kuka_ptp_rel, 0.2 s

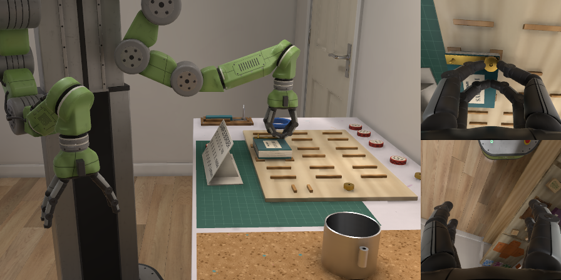R joints -10 -30 62 82 117 151 38, 405 -140 30, 0 0 -100, 0 100 0, 126, tips 18 -74 147, 18 74 147, -18 74 147, -18 -74 147. L joints 68 -32 85 56 126 140 -57, 221 538 59, 0 0 -100, 42 91 0, 16, tips 19 16 145, 18 -16 145, -18 -5 141, -18 4 141. Torso joints 675. Base. Camera 1339 -315 490, -84 45 -31, 47 88 0

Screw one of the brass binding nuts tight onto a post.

R: PTP_REL {A1 -0.03, A2 0.01, A3 0.08, A4 -0.07, A5 -0.07, A6 0.06, A7 -0.03}
L: PTP_REL {A1 0.56, A2 -1.77, A3 0.40, A4 1.55, A5 -0.05, A6 0.35, A7 -23.12}
L: GRIP(1.1)
